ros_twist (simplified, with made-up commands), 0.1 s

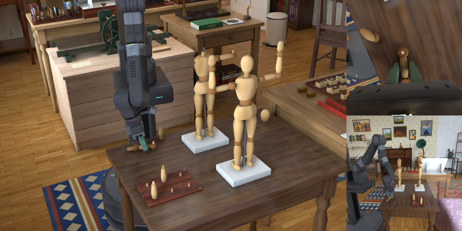R 466 -70 757, 3 26 -97, 100 -9 1, 25. Base. Camera 1894 -256 1638, -87 19 -46, 24 97 -5

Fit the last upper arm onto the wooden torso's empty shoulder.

twist: {linear: {x: 0.000, y: 0.000, z: 0.000}, angular: {x: 0.00, y: 0.00, z: 0.00}}
gripper: {position: 0.014}
cmd_vel: {linear: {x: 0.000, y: 0.000}, angular: {z: 0.00}}
